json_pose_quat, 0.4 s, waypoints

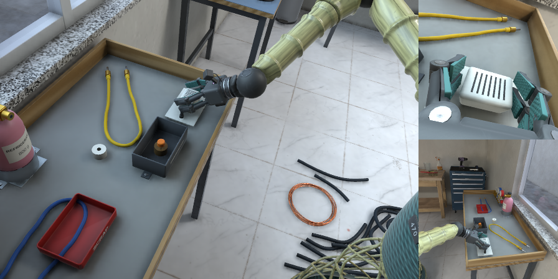R 783 -399 46, 81 -15 -56, -18 -98 0, 82. Camera 681 420 750, 0 -68 -73, -98 -15 14
{"arm": {"position": [0.783, -0.399, 0.046], "rotation": [0.045, 0.880, -0.081, 0.465], "gripper": 0.082}}

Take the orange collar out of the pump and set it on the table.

{"arm": {"position": [0.784, -0.393, 0.103], "gripper": 0.078}}
